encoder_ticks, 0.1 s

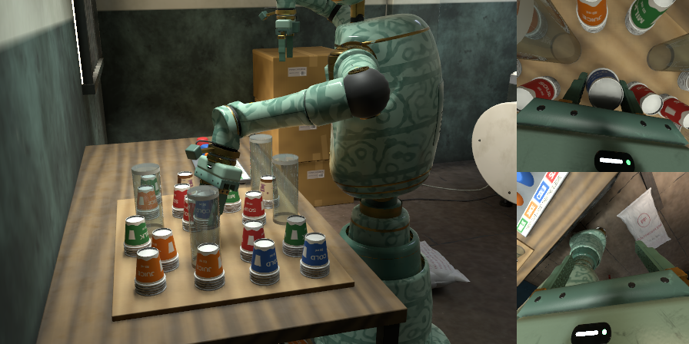R joints 146 63 -103 126 -100 125 -160, 350 -263 327, 0 0 -100, 0 -100 0, 110. L joints 96 105 -102 121 85 -80 95, 350 556 76, 23 27 -94, 76 -65 0, 55. Torso joints 272. Base. Camera -35 1534 519, 25 -92 -31, -97 -26 -2
3710,2760,878,3484,905,3472,232,110,3137,3247,884,3422,3015,1136,3126,55,272,0,0,2048

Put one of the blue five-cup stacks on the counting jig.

3710,2760,878,3484,905,3472,232,110,3146,3243,980,3472,3114,1027,3129,53,272,0,0,2048
